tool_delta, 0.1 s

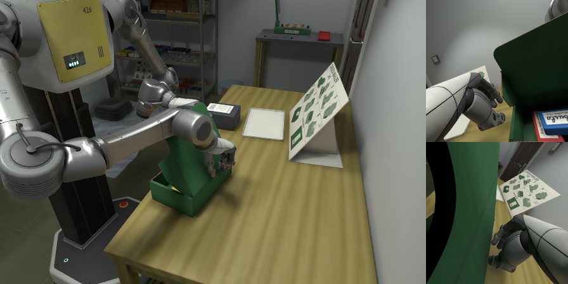R 13 552 704, -1 100 0, 71 1 71, 22, tips 15 31 135, 25 70 135, 7 69 135, -11 44 71. L -44 508 877, 44 83 -35, -86 50 8, 20, tips 16 -33 134, 26 -69 136, 7 -68 135, -11 -43 71. Base. Camera 1403, 0 54 84, 100 0 0

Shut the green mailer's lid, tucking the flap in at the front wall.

R500500500500500500499t500501499i500500501m500500500r500500500 L526514501490488521499t500500500m500501500r500500500 B500500500
